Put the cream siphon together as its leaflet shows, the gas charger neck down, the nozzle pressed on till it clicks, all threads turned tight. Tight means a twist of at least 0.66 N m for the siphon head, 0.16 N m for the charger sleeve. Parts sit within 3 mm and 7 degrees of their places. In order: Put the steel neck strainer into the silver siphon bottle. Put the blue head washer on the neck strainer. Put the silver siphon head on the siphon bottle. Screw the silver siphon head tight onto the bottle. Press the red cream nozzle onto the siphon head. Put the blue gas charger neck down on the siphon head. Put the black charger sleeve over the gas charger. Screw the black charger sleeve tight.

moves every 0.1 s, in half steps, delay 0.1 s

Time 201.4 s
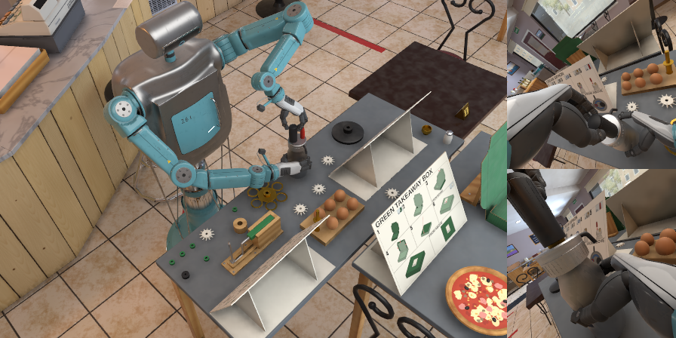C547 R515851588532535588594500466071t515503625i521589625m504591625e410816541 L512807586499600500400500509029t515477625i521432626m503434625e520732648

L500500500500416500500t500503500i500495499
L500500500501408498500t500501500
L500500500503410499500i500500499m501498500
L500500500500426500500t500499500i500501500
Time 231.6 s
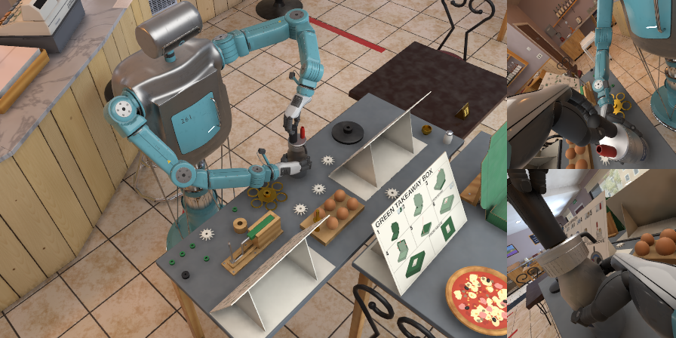C547 R515851588532535588594500466071t515504625i521589625m504591625e410816541 L512808587500600500565500576024t516474624i521434625m504436625e521753675

L500502500500612500500
L500502500500612500500e515498397
L500500500500612500500
L500500500500610500500e500486405
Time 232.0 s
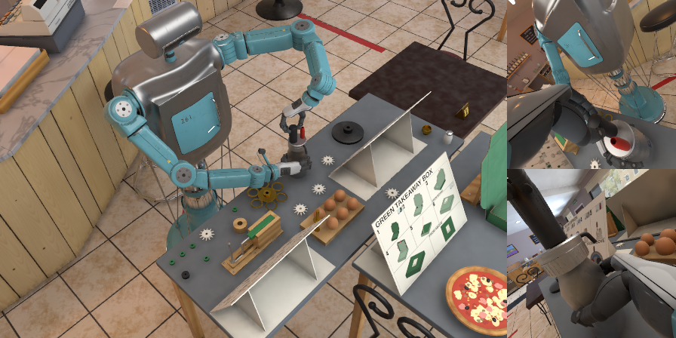C547 R515851588532535588594500466071t515504625i521589625m504591625e410816541 L512808586499600500600501508024t516474624i521434625m504436625e525754656

L500500500500610500500
L500500500501610498500e490484422
L500500500501610498500e486476430
L502500501501600498500t499484496i500511497e485464447
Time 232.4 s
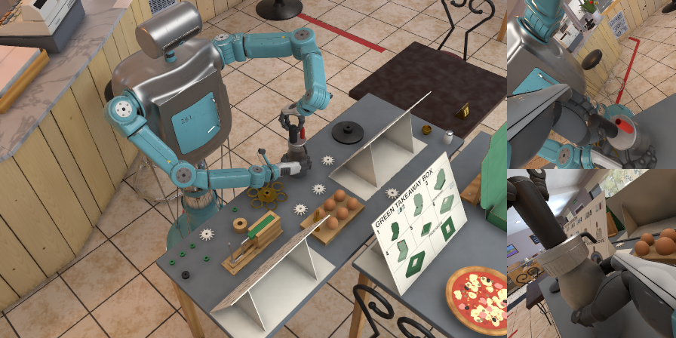C547 R515851588532535588594500466071t515504625i521589625m504591625e410816541 L512808586499600500576500435024t516474624i521434625m504436625e524752637

L500500500500578500500e484462462
L500500500500550500500
L499500502500522500500
hold
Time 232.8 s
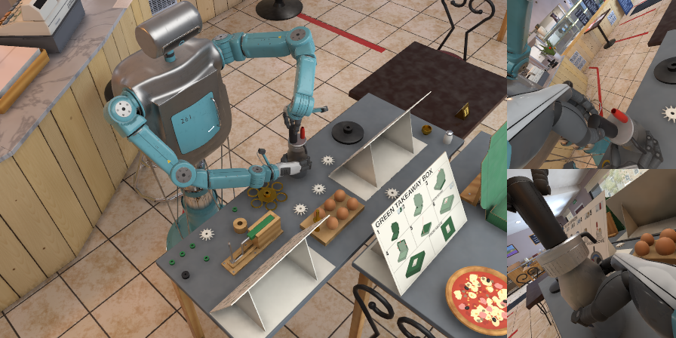C547 R515851588532535588594500466071t515504625i521589625m504591625e410815541 L512808586499600500536500407024t515474624i522434625m504436625e521746629

hold
L500500500500498500500t501488497i499507498m500504499
L500500500500496500500t500496499i500502499m500501499
L500500500500492500500t500501500i500499500m500499500
L500500500500484500500t500501500i500499500m500499500
